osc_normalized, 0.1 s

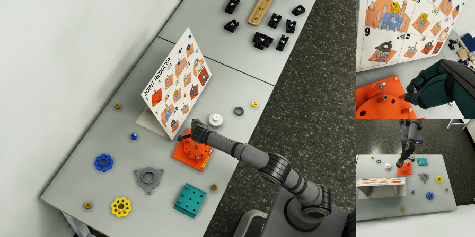R 598 -99 86, -1 0 -100, 43 -90 -1, 0, tips 13 34 104, 18 47 105, 3 46 105. Base. Camera 342 688 1598, 20 -47 -86, -89 -46 4

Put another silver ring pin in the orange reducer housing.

[-0.002, -0.002, -0.012, 0.000, 0.000, 0.000, 1.00, -0.003, -0.007, 0.006, 0.000, 0.000, 0.000, 0.000, 0.000, 0.000, 0.000, 0.000, 0.000]
